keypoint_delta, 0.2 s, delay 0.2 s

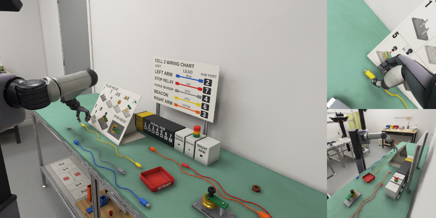R -499 535 1305, -8 99 7, 73 1 68, 27, tips 12 19 105, 18 59 106, 3 59 105, -10 59 102. Base. Camera 585, 1 32 95, 100 -4 0

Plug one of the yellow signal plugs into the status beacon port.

R499524500504501504497500499t500500500i500500500m500499500r500500500 B500500500
